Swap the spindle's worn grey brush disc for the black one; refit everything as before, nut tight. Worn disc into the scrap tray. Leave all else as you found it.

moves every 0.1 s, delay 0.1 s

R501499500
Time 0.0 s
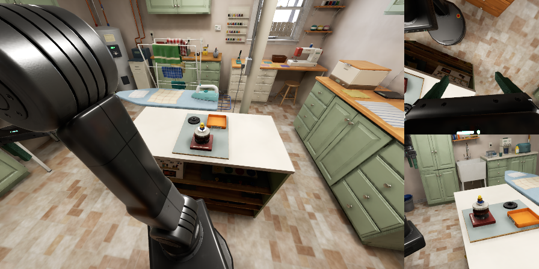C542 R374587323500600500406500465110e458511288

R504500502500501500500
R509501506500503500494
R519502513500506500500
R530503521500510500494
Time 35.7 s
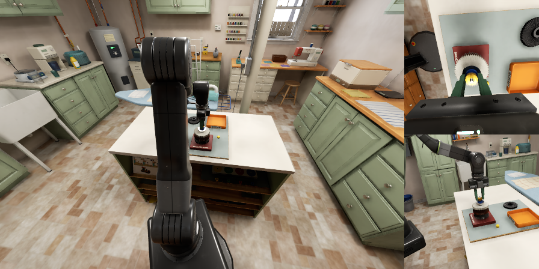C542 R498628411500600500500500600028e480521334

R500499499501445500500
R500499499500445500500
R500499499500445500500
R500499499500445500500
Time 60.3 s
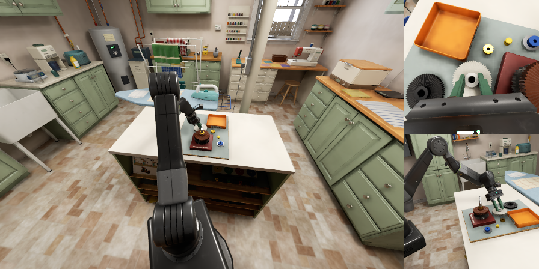C542 R497658445548587513526500403030e466549366

R500503499
R500501499500500500522
hold
hold
hold
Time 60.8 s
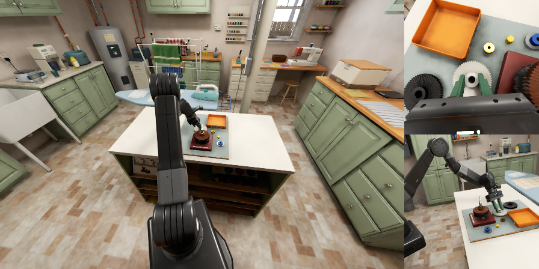C542 R497659445548587513526500403030e466550367

hold
hold
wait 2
R499493499
R499486498
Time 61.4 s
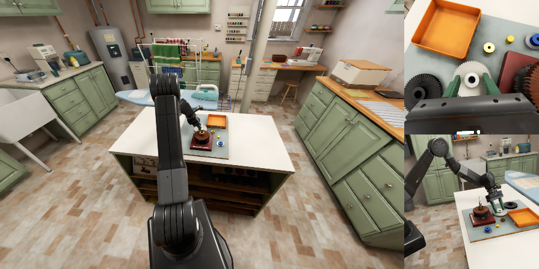C542 R497659445548587513526500403052e466550367

R500474498
R500463497
R500454494
R500450490
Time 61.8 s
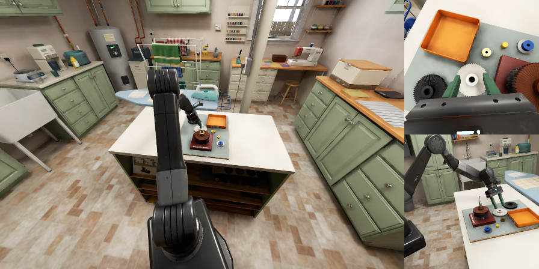C542 R497649444548587513526500404052e467544362

R501450484500499500500
R502453478
R502458470
R503465463
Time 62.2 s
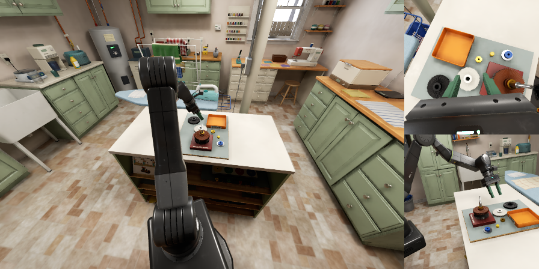C542 R498628438548587514527500404052e468532350

R503475457
R504484454
R503494459
R502504468
